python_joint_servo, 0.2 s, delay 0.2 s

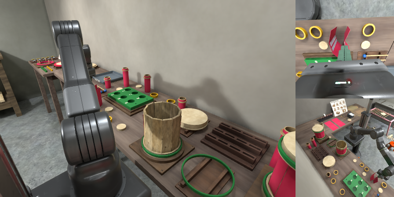R joints -72 66 36 0 78 69, 348 659 987, 0 0 -100, -4 100 0, 0. Torso joints 536. Base. Camera -60 -371 1401, 59 67 -44, 74 -67 -2
arm.servo_j([-1.250, 1.149, 0.637, -0.002, 1.353, 1.208])
arm.gripper.move(0.000)
torso.move(0.536)
base.move(0.000, 0.000, 0.000)

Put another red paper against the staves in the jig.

arm.servo_j([-1.249, 1.066, 0.539, -0.002, 1.535, 1.207])
